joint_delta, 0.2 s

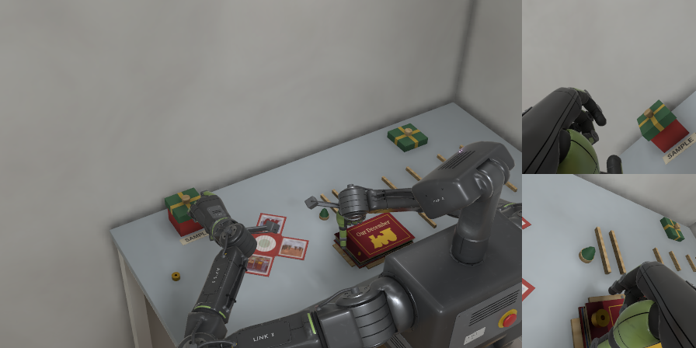R joints 61 17 -73 101 28 -115 103, 484 -64 849, -1 0 -100, 79 -61 -1, 52, tips 15 1 126, 15 91 127, 6 44 74, -10 41 66, -21 39 60. L joints 51 67 -52 119 18 -51 56, 570 295 992, 58 7 -81, -81 12 -57, 24, tips 16 -20 107, 16 -74 108, 6 -43 74, -10 -40 66, -22 -40 59. Torso joints 380. Base. Camera -649 836 2250, 66 -38 -64, -50 -87 0

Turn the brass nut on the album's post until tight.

R495500497497495505502496t500502498i500499498m500500500r500500500l500500500 L500500500500500500500499t500501500i500500500m500500499l500500499 B500500500
